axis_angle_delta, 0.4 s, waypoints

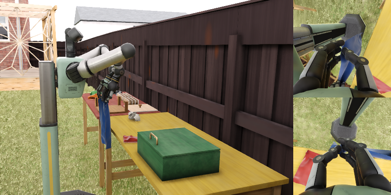R 280 -79 255, -45 0 -89, -23 96 12, 0, tips 0 -10 144, 23 -2 145, 0 7 149, -23 -2 145. L 277 103 255, -46 0 -89, 89 1 -46, 0, tips 0 7 146, 23 -3 146, 0 -10 149, -23 1 146. Base. Camera -101 -2019 634, 33 93 -18, 94 -34 1

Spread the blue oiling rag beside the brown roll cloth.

right position: 0.1 0.1 -1.6; thumb: 0.0 0.5 -0.2; index: 0.0 0.0 0.0; middle: 0.0 -0.9 -0.4; ring: 0.0 0.0 0.0
left position: 0.0 0.0 -1.6; rotation: -0.93 -0.26 0.25 0.5; gripper: 0.0; thumb: 0.0 -1.0 -0.5; index: 0.0 0.2 -0.1; middle: 0.0 1.1 -0.4; ring: 0.0 0.2 -0.1
base: 0.0 0.0 0.0
